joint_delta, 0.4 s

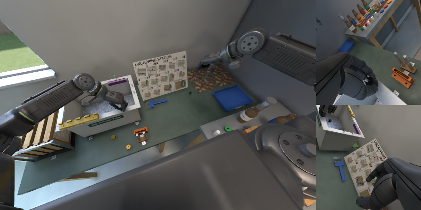R joints 85 95 -81 120 100 -57 -12, 424 -359 367, 0 0 -100, 82 58 0, 21, tips 13 16 105, 13 63 105, 5 36 62, -8 34 55, -18 33 50. L joints 70 38 -82 94 109 -67 -63, 454 66 234, -4 -2 -100, 34 94 -3, 9, tips 13 -29 104, 21 -51 105, 5 -51 105, -8 -36 47, -18 -35 43. Torso joints 785. Base. Head -19 57. Camera 120 -25 715, 51 -18 -84, -33 -94 0

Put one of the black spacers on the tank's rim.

Rt500500500i500501500m500500499r500500500l500500500 L493497499493496503493491t501487496i498509496m500506497r500500500l500500500 B500500500 E500500
